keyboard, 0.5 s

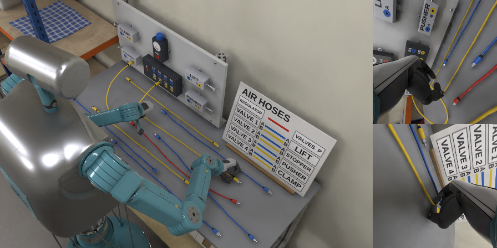R 201 1338 807, 40 88 -25, 65 -8 76, 0, tips 18 35 106, 19 55 108, 7 44 74. L -197 1239 1083, -29 88 37, -70 7 -71, 6, tips 18 -32 107, 18 -62 108, 7 -44 75. Base. Camera 1337, 0 77 64, 100 0 0

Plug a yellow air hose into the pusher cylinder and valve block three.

R> r11 thumb 0 5 -2 index 1 -4 -2 middle 0 0 -4
